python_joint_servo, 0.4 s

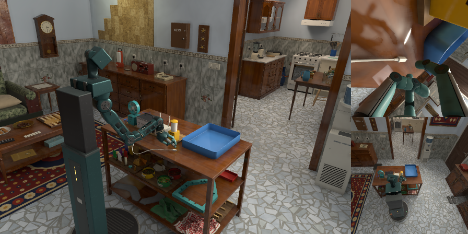R joints 20 23 91 -5 -108 38, 536 -252 47, 37 -64 -67, 34 -58 74, 34, tips 0 30 107, 20 12 152, -20 12 152. Torso joints 643. Base. Camera -939 -1239 1040, 77 51 -39, 56 -83 3
arm.servo_j([0.355, 0.406, 1.592, -0.091, -1.892, 0.655])
arm.gripper.move(0.034)
arm.move_thumb(0.000, 0.030, 0.107)
arm.move_index(0.020, 0.012, 0.152)
arm.move_middle(-0.020, 0.012, 0.152)
torso.move(0.643)
base.move(0.000, 0.000, 0.000)

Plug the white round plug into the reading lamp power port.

arm.servo_j([0.343, 0.366, 1.556, -0.091, -1.818, 0.674])
arm.move_middle(-0.020, 0.011, 0.152)
